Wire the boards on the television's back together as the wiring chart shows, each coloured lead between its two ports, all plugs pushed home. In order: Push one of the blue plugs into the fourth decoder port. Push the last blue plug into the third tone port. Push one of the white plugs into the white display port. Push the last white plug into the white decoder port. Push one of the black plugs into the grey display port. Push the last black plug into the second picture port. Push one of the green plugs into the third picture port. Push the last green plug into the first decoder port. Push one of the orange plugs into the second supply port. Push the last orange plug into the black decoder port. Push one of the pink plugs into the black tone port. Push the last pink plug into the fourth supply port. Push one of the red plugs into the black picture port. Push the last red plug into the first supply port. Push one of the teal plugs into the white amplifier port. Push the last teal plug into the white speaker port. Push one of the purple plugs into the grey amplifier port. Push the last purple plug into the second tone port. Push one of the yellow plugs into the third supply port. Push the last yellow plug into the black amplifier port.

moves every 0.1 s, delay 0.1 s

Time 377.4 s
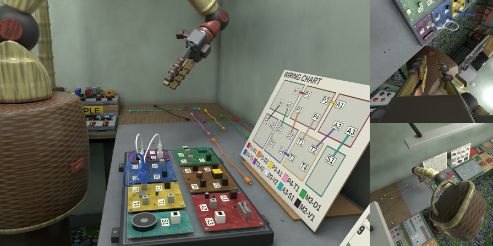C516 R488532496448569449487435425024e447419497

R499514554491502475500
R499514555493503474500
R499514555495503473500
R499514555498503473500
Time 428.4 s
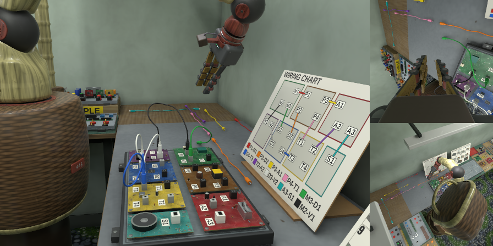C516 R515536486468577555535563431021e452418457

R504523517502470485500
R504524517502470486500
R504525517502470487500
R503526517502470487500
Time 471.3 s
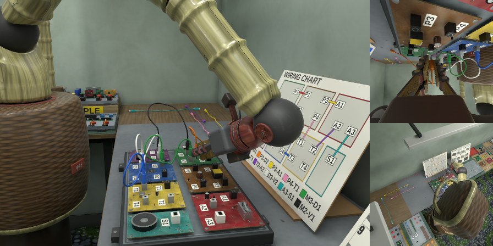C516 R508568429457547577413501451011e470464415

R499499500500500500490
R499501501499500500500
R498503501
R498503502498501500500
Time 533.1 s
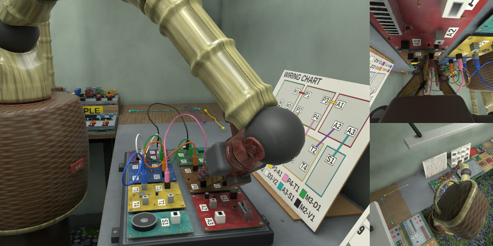C516 R511574407473557577405497469012e464468403

hold
R499496500
R501491495
R504484489
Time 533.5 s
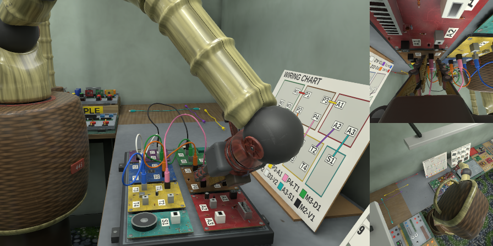C516 R510574407473558577405498468021e464467403

R505473485
R505462484
R503448487
R501439494499500501500
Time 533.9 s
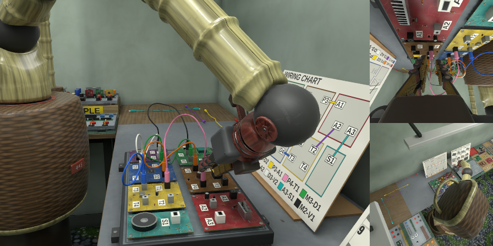C516 R513563400473558577405498469021e462464402

R502436502494498505500
R505439510489497509500
R511450525484496511500
R517463539482496512500
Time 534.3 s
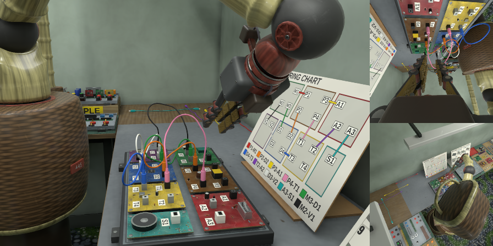C516 R514537400468563571406489468021e460447408

R522479549480496512500
R523492552478496510500
R522500553477496508500
R521504553476497505500
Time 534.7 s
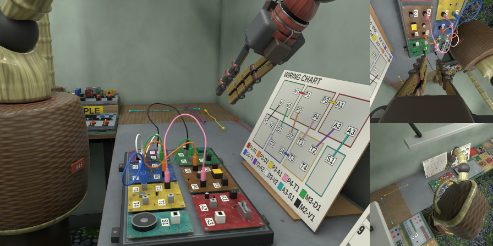C516 R524527419453574547412463470021e466438427

R521508552476497502500
R520511550475497500500
R519514549475497497500
R519516549476497494500
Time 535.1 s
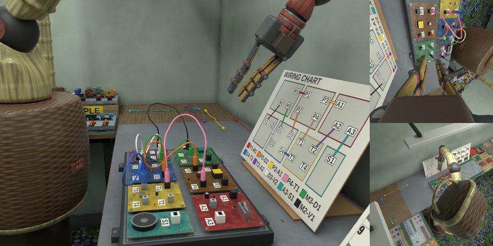C516 R533531441447584515416450482021e472436450

R518517549477497490500
R517518549478497488500
R517518549480497485500
R517519549482496483500
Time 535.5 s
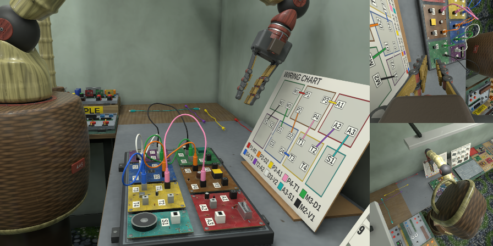C516 R542539463458589481410456495021e473437472

R517519549484496481500
R518520550487495479500
R518520551490494478500
R517521550493494478500
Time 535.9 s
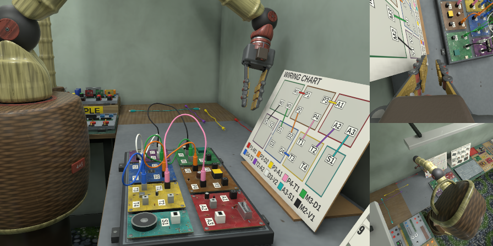C516 R551548486484589456402481498021e470439491

R518523550497494479500
R519525549499493480500
R518531545501493481500
R517537537503494484500
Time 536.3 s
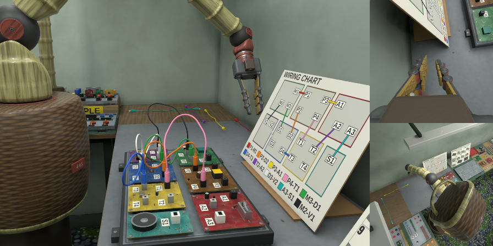C516 R559559508516585449401512489021e466444506

R517539518503495488500
R515538499502496492500
R511531489
R508520488501499498500
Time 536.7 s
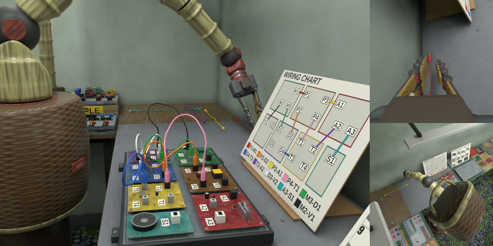C516 R567576519534582453406529483021e468455512

R504509492
Re501511498
hold
hold
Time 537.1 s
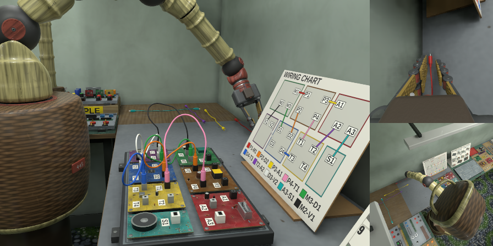C516 R569581516536581454407531482021e469460511

R499498498
hold
R498498498
R498497497
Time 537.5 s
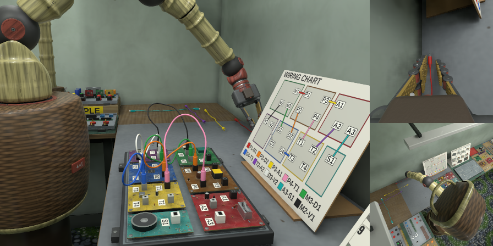C516 R569582516536581454407531482021e469460510

R498497497
hold
hold
hold
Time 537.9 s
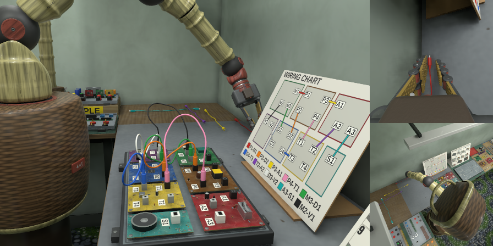C516 R569581515536581454407531482021e469459510

R500499499501500500500
R502500498501501500500
R503500498501501500500
R504500499502501500500
R503501499
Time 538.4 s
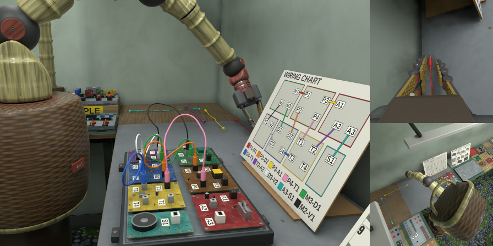C516 R570582514535582455406531483021e470460509

R501502498
R499502498
R500500498
R500501498
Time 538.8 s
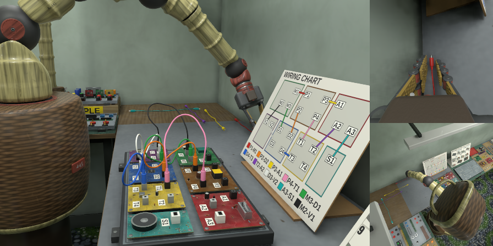C516 R571584514534583456406531484021e471462509

R500501498
R500502497
R500501496
R500501495
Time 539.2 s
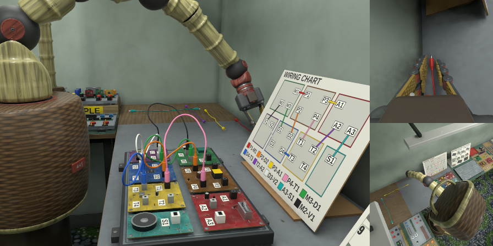C516 R572585514535583456406531484021e472463509

R500500496
R500501496
R501502495
R499498499
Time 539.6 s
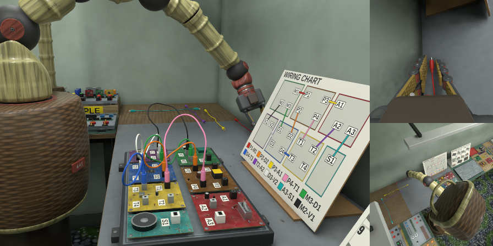C516 R573586512535583456406531484021e472464508

R498498500
R498498501
hold
hold
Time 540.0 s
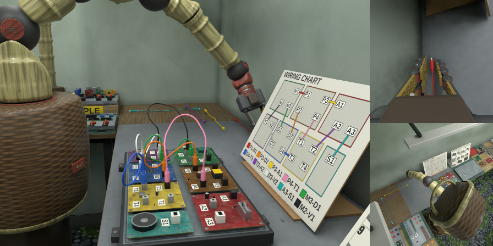C516 R573586512534583456406531484021e472464508

hold
R498500499500500500486
R498501499
hold
R499501500
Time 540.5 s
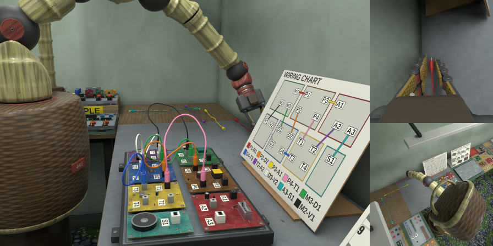C516 R572586512534583455406531484019e472464508

hold
hold
hold
hold
R499491499
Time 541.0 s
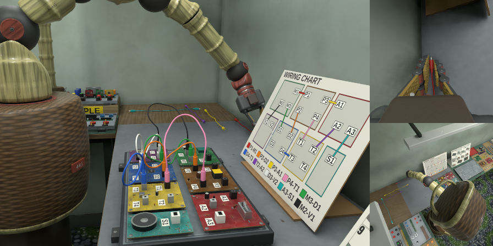C516 R572587512534583455406531484011e472464509

R499483500
R498473504
R496469509
R495465518
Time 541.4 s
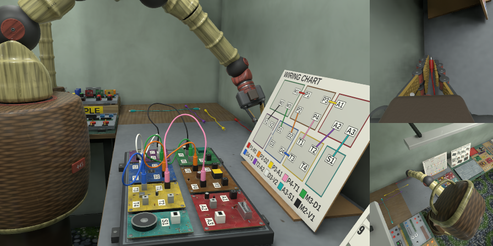C516 R572581513535583456406531484011e471460508

R494463526
R493459534500500502500
R492455538501499504500
R490453541501499505500
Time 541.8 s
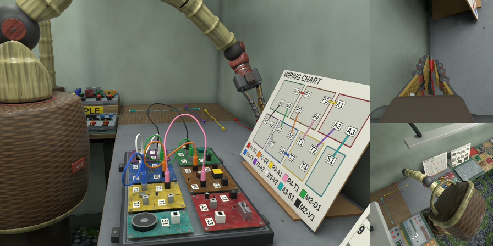C516 R570566524534583456406530484011e466453512

R489452541501499505500
R489451542502499506500
R488451542503498507500
R487452540503497507500
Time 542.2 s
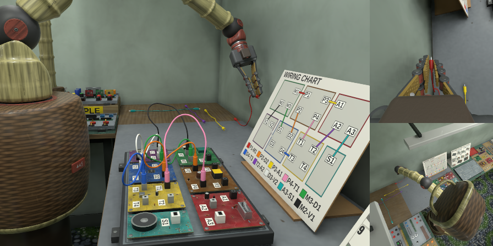C516 R566545543529586458404523483011e463447519

R487452540503497507500
R487451539503497507500
R485451539504497507500
R482450535504496507500
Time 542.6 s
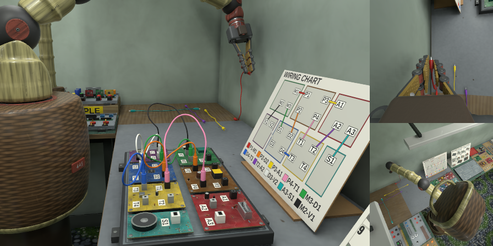C516 R562525561521590463403514479011e461447525

R477449529505496507500
R472457512505496506500e494489503
R468466495504497505500e484463490
R466471485504497504500
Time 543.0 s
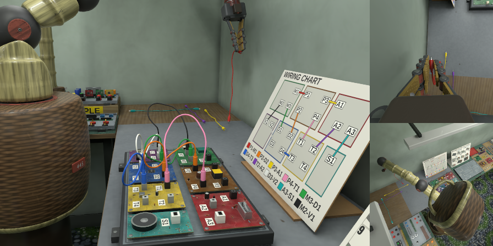C516 R553506574515594470404507474011e459444528

R467479477505496504500
R469489469505496505500
R470494463505496505500
R469496457505496505500
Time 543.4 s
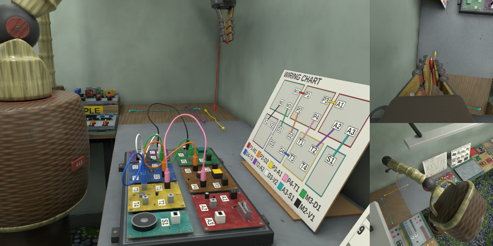C516 R539497564511597477405503469011e447421516

R465497452506495505500
R464497449506495505500
R463497448506495504500
R463499449506495504500
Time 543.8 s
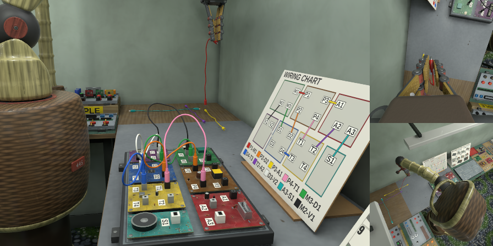C516 R525497544506599487408500462011e433404499

R463501450505495503500
R464502451504495503500
R466503454503496502500
R470506459502498502500
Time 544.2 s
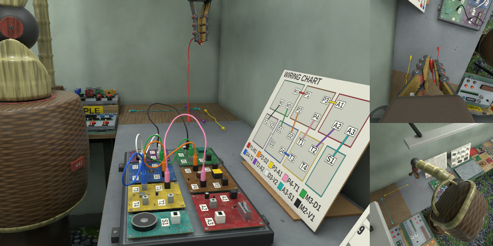C516 R510498522503600496411501455011e417394483

R474508465501499501500
R479510472
R482509477
R486507482
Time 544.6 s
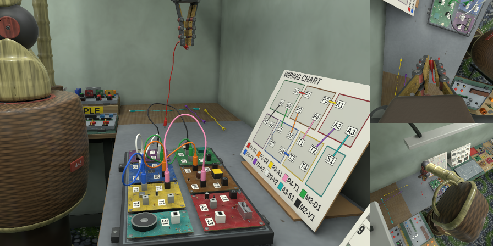C516 R498502507502600499412501453011e406390475

R491504488
hold
R498499498
hold
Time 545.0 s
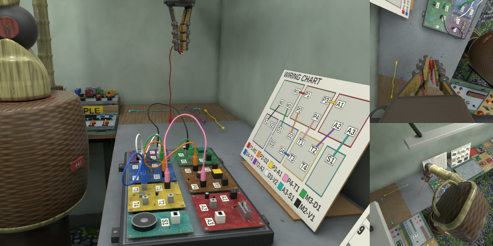C516 R495505502502600499412501453011e403390474

hold
hold
hold
R498498500
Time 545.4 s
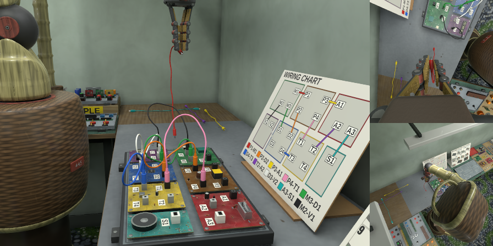C516 R495505502501600498412501453011e403390474

hold
hold
hold
hold
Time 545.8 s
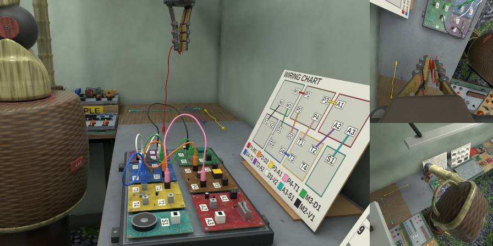C516 R494505502501600498412501453011e403390474

hold
hold
hold
hold
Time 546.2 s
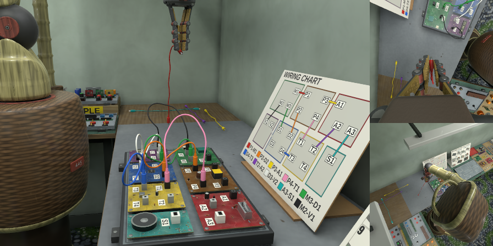C516 R494505502501600498412501453011e403390474

hold
hold
hold
hold
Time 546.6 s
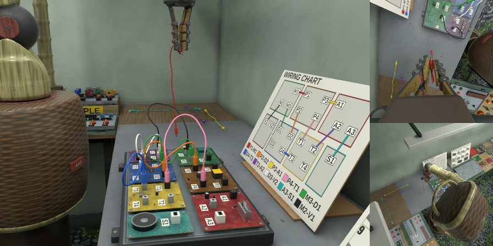C516 R494505502501600498412501453011e403390474

hold
hold
hold
hold
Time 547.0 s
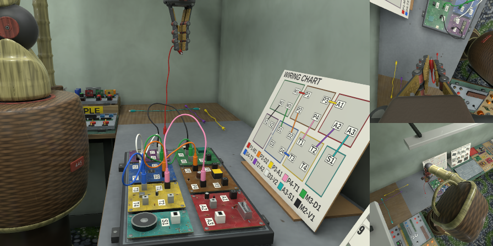C516 R494505502501600498412501453011e403390474

hold
hold
hold
hold
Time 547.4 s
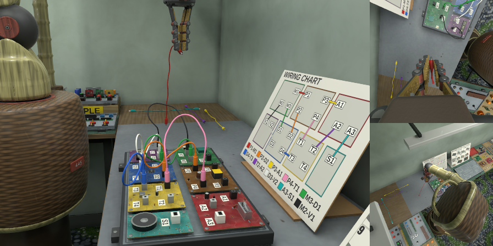C516 R494505502501600498412501453011e403390474

hold
hold
hold
hold
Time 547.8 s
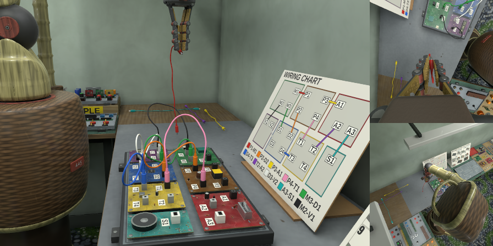C516 R494505502501600498412501453011e403390474

hold
hold
hold
hold
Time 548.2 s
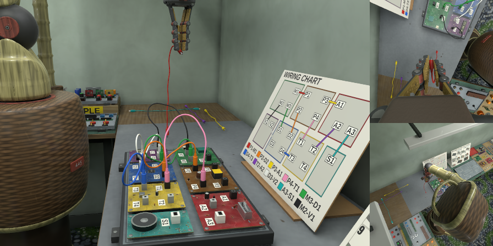C516 R494505502501600498412501453011e403390474

hold
hold
hold
hold
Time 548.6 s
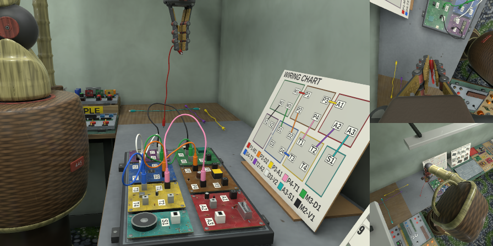C516 R494505502501600498412501453011e403390474

hold
hold
hold
hold
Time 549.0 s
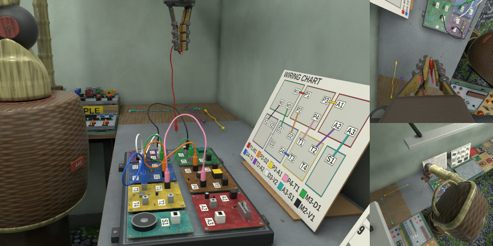C516 R494505502501600498412501453011e403390474

hold
hold
hold
hold
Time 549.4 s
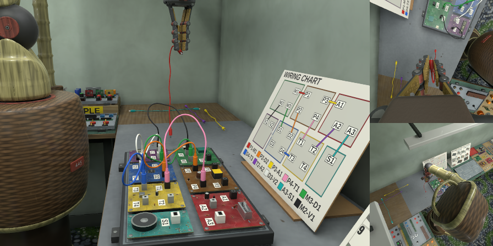C516 R494505502501600498412501453011e403390474

hold
hold
hold
hold
